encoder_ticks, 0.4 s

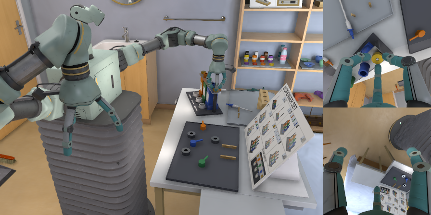R joints 169 73 -126 113 -130 165 57, 278 -418 1175, 0 0 -100, 0 100 0, 142, tips 0 -82 147, 71 41 147, -71 41 147. L joints 108 59 -106 85 -116 109 -93, 513 429 962, 0 0 -100, 14 -99 0, 29, tips 0 22 146, 19 -15 146, -19 -8 146. Torso joints 316. Base. Camera 634 -894 1537, -27 84 -47, 95 30 -2
3967,2877,611,3333,572,3928,2694,142,0,-82,147,71,41,147,-71,41,147,3274,2722,837,3010,730,3288,989,29,0,22,146,19,-15,146,-19,-8,146,316,0,0,2048

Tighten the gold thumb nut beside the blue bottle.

3967,2877,611,3333,572,3928,2694,142,0,-82,147,71,41,147,-71,41,147,3231,2728,903,3012,686,3323,1553,27,0,20,147,17,-10,146,-16,-9,147,316,0,0,2048
